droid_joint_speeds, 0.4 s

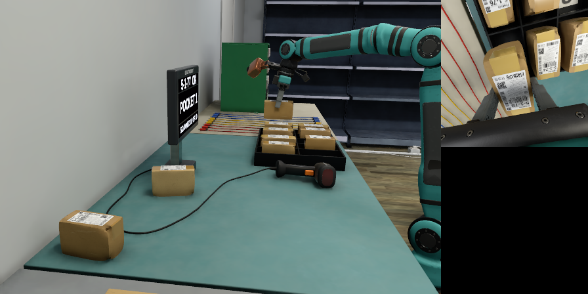R joints 20 4 93 8 74 -42, 705 -200 985, 19 7 -98, -36 93 0, 55. Camera 143 1335 1219, 46 -85 -26, -88 -48 2

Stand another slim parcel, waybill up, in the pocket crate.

[0.00, 0.02, 0.23, 0.01, -0.24, -0.04, 0.53]
